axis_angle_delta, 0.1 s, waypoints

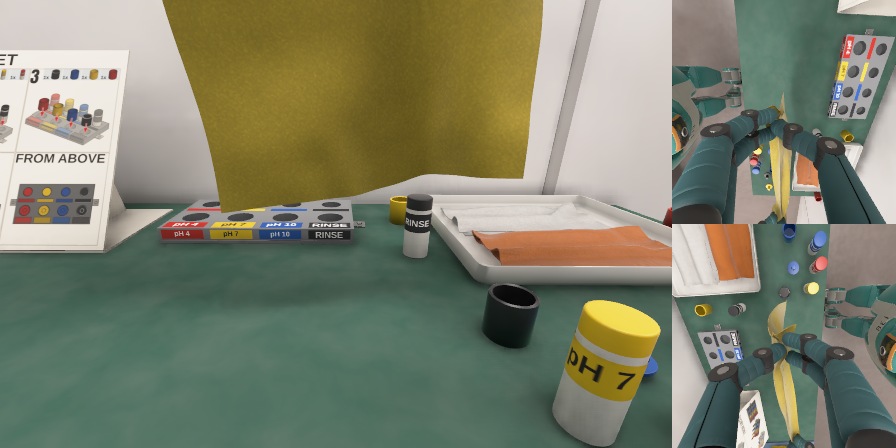R 431 -96 1145, 0 0 -100, -100 2 0, 0, tips 0 -7 142, 12 6 145, -12 8 145. L 435 100 1143, 1 0 -100, 100 -2 1, 0, tips 0 -5 141, 12 -15 144, -12 -15 145. Base. Head 0 20. Camera 196 0 1006, 94 0 -34, 0 -100 0

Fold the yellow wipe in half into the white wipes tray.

right position: 0.0 -0.1 0.0; rotation: -0.10 0.99 -0.01 0.8; thumb: 0.0 2.1 -1.3; index: 0.0 -2.2 -1.2; middle: 0.0 -2.0 -1.1
left position: 0.0 -0.1 0.0; rotation: 0.16 0.98 -0.07 0.7; thumb: 0.0 -1.9 -1.5; index: 0.0 1.5 -0.6; middle: 0.0 2.1 -0.9
base: 1.1 -4.0 0.0
head: 0.4 0.0
